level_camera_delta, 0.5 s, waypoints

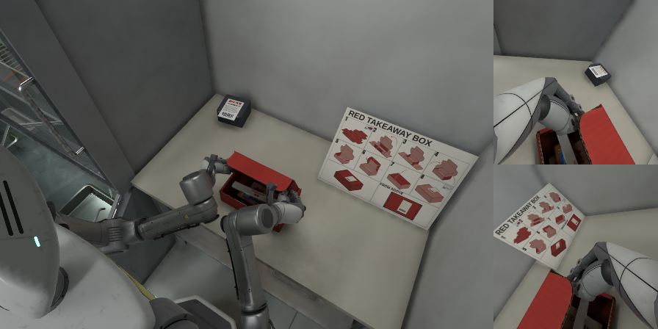R 122 865 486, 3 56 83, 91 34 -26, 1, tips 17 39 134, 26 55 136, 6 57 135, -11 55 132. L -72 866 606, 73 55 41, 64 -33 -69, 1, tips 17 -39 135, 26 -55 136, 6 -57 135, -12 -54 132. Base. Camera 1827, -2 82 58, 100 2 0

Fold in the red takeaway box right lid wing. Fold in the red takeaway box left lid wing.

R486532485528497483499t502520492i496487495m500496499r500499500 L493530480527503482499t502478492i496512495m500503499r500504498 B500500500
